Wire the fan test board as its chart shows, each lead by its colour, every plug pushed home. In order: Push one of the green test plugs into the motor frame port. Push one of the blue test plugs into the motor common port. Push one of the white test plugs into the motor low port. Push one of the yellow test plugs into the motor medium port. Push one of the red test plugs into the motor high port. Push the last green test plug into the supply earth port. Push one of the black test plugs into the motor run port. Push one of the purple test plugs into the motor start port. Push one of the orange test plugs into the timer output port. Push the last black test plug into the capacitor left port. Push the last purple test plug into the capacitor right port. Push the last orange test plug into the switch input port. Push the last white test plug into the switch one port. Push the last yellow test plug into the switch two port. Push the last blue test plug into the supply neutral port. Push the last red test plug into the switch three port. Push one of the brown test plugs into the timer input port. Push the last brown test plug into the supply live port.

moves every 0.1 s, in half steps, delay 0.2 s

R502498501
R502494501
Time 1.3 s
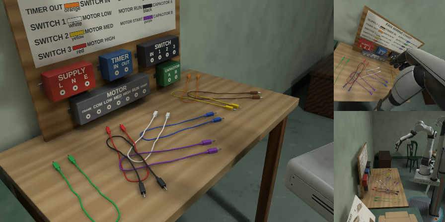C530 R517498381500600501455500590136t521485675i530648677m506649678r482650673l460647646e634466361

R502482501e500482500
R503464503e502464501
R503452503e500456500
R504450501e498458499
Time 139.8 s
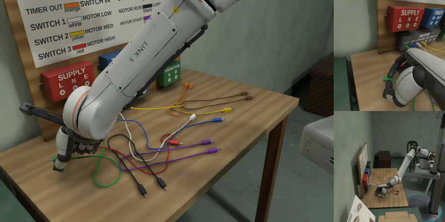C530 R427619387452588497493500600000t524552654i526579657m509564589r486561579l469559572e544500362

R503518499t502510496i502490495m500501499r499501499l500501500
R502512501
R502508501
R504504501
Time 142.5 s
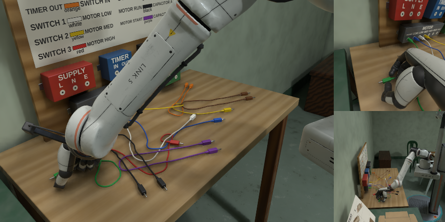C530 R427626386452588496493500600010t524544654i525590657m509562605r486557593l470555585e542503362

R511472499
R506484500
R504496501
hold
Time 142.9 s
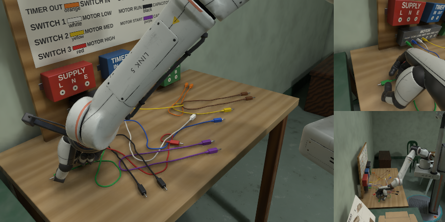C530 R428621386452588496493500600010t524544654i525590657m509562605r486557594l470555585e544499362

hold
R508482507500506500500
R515464518502512501500
R522454533502516501500
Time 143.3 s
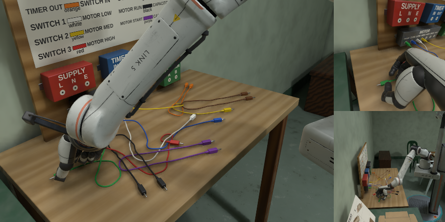C530 R429620387452588497495500600010t524544654i525590657m509562605r486557594l470555585e544498363

R532458549500522500500
R537468566500528500500
R540484573500530500500
R540500569501530498500
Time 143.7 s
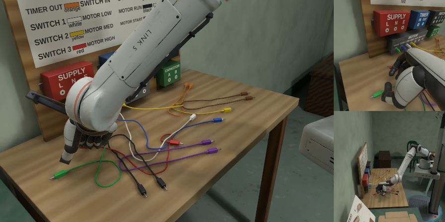C530 R434611398451587505511500599010t524544654i525590657m509562605r486557594l470555585e547493365

R535508559501528498500
R522518541501520498500
R514522528500514500500
R507514515500508500500
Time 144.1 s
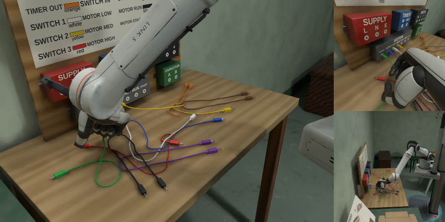C530 R441613411454587514529500596010t524545654i525590657m509562605r486557594l470555585e546494369

R505504504
hold
hold
R487506508500498500500
R473514516500496500500
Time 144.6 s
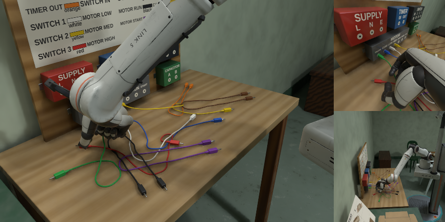C530 R442615413454587516532500595010t524545654i525590657m509562605r486557594l470555585e545496369

R468524519500496500500
R471530516
R482530511
R490526505
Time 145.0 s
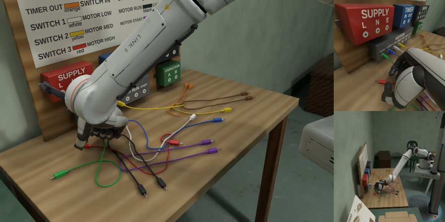C530 R436619416454588514530500595010t524545654i525590657m509562605r486557594l470555585e542505371

R494516500
R498508495
R499500491
R498498489
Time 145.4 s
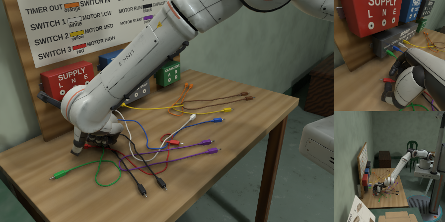C530 R433624417454588515530500595010t524545654i525590657m509562605r486557594l470555585e540509372

R498498489i500499500
R498498489
R498498489
R499500489
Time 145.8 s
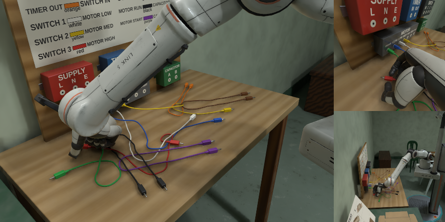C530 R432624415454588515530500595010t524545654i525589657m509562605r486557594l470555585e540510370

R501506492
R501510496
R503510499
hold
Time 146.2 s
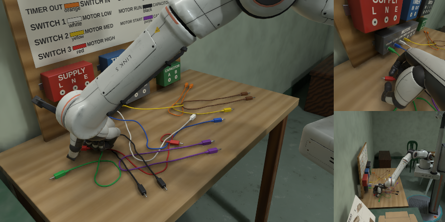C530 R431626413454588515530500595010t524545654i525589657m509562605r486557594l470555585e539512370

R502500501
hold
hold
R504500499t500502500i500497500
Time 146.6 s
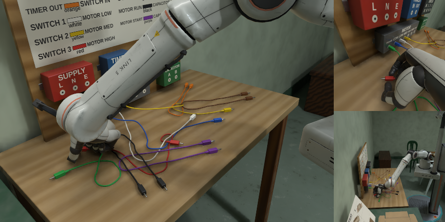C530 R431626413454588515530500595009t524545654i525589656m509562605r486557594l470555585e539512370

R507500498t500504500i500495500
hold
Rt500503500i501495500
Rt500503500i501495500
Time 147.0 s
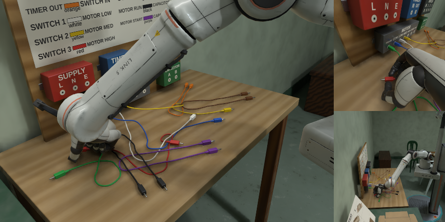C530 R432626413454588515530500595005t525548654i525585657m509562605r486557594l470555585e539512370

R503498499i501495500
Rt500498500i500499500
Rt500507497i501492496m500500498r500500498l500500498
Rt502515493i503485491m500500495r500500496l500500496
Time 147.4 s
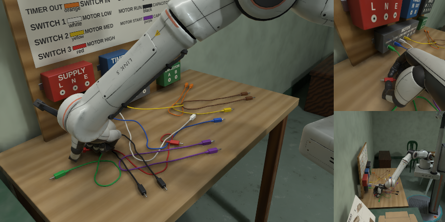C530 R432626413454588514530500595002t525548654i526582657m509562605r486557594l470555585e540511370

Rt503521490i504480488r500500496l501500496
Rt502520490m500500495r500500496l501501496
Ri503481489m500500496r500500496l501501496
Rm500500496r500501496
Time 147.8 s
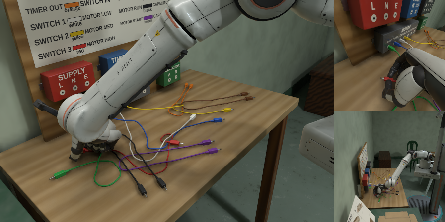C530 R432626413454588515530500595000t525551654i526579656m509562600r486557589l470556580e539512370

R503496499t502520490i504480489m500500496r500501496l500501497
R503492499m500500496r500501496l500501497
R503490499t502521490m500500496r500501496l500501497
R502490501t502521489i504479487m500500496r500501497l500501497
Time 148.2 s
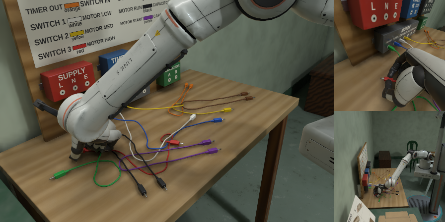C530 R432626413454588514530500595000t525552654i526579657m509562594r486558584l470557576e540511370

Rt502518491i504483490m500501496r499501497l500501497
Rt501513494i502486493m500501496r499501497l500501497
Rt500510496i502489495m500502497r499502498l500501498
hold
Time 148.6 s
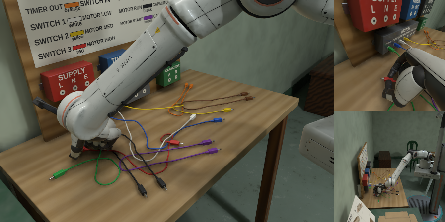C530 R432625413454588515530500595000t525552654i526579657m509563588r486559579l469559572e540511370

R503496499m500501500r500502499
R503490499
R503482499
R503474499
